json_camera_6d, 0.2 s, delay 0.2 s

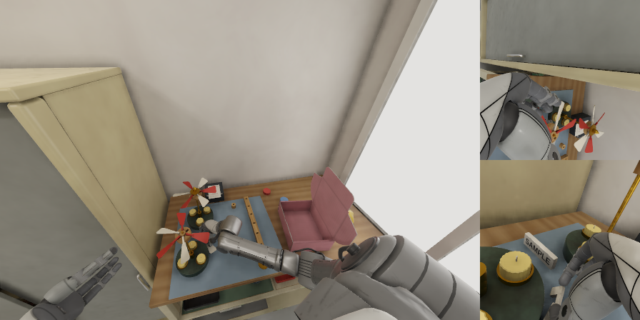R -182 410 823, -32 86 39, -65 -50 57, 15, tips 16 29 122, 18 72 124, 7 47 77, -11 44 69. L -321 235 392, 41 -50 76, 50 -57 -65, 104, tips 9 10 133, 25 -112 135, 6 -113 135, -11 -113 131. Base. Camera 1627, 0 -83 -56
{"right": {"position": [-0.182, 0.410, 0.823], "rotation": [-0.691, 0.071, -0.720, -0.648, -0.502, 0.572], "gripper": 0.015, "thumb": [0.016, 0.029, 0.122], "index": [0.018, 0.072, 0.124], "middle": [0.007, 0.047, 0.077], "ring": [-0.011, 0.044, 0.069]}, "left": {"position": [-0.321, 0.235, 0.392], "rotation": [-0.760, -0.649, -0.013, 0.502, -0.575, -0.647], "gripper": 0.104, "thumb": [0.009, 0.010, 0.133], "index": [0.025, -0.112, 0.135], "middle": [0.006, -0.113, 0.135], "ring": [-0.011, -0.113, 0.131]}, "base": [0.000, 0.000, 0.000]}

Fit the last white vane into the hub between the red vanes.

{"right": {"position": [-0.178, 0.407, 0.825], "rotation": [-0.691, 0.071, -0.719, -0.648, -0.502, 0.573], "gripper": 0.000, "thumb": [0.016, 0.032, 0.122], "index": [0.019, 0.068, 0.123], "middle": [0.007, 0.048, 0.072], "ring": [-0.010, 0.045, 0.064]}, "left": {"position": [-0.321, 0.235, 0.392], "rotation": [-0.760, -0.650, -0.013, 0.502, -0.575, -0.646], "gripper": 0.104, "thumb": [0.009, 0.010, 0.133], "index": [0.025, -0.112, 0.135], "middle": [0.006, -0.113, 0.135], "ring": [-0.011, -0.113, 0.131]}, "base": [0.000, 0.000, 0.000]}
